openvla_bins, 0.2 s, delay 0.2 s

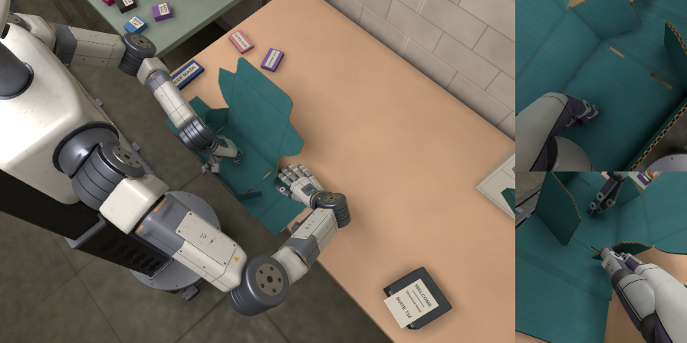R 127 84 1167, 2 30 95, -56 -78 26, 27, tips 56 104 74, 25 142 99, 4 150 106, -17 144 97, -40 123 85. L -117 -15 1201, -25 52 82, -85 28 -44, 96, tips 16 8 123, 21 -105 124, 4 -106 125, -12 -107 122, -28 -104 102. Camera 1933, -7 -38 -92

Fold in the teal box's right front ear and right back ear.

111 122 132 129 131 138 75 128 128 128 128 128 128 128 128 128 128 128 128 128 128 128 128 128 128 128 128 128 255 128 128 128 128 128 128 128 128 128 128 128 128 128 128 128
